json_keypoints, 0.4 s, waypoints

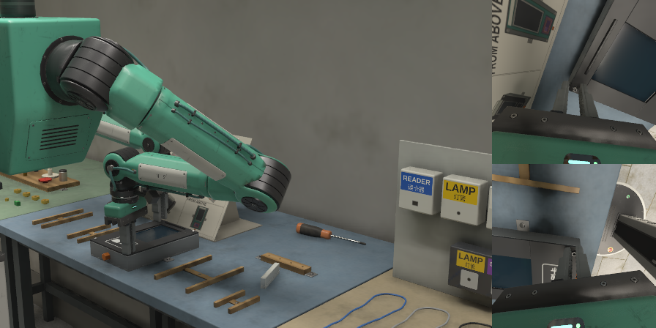R 263 -61 57, 2 -1 -100, -95 -31 -1, 8. L 475 80 57, 0 1 -100, -97 -25 0, 18. Base. Camera -654 -1344 638, 70 68 -23, 70 -72 0
{"right": {"points": [261.3, -59.8, 176.7, 276.3, -56.7, 56.8, 249.9, -65.4, 56.5]}, "left": {"points": [474.5, 79.0, 176.9, 456.3, 75.1, 56.9, 492.8, 84.7, 56.9]}, "base": [0.0, 0.0, 0.000]}

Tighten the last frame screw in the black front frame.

{"right": {"points": [259.5, -60.3, 176.7, 268.1, -67.3, 56.8, 252.5, -54.7, 56.6]}, "left": {"points": [474.9, 78.9, 176.9, 468.5, 62.1, 56.8, 480.7, 97.8, 57.0]}, "base": [-0.4, -0.5, 0.000]}
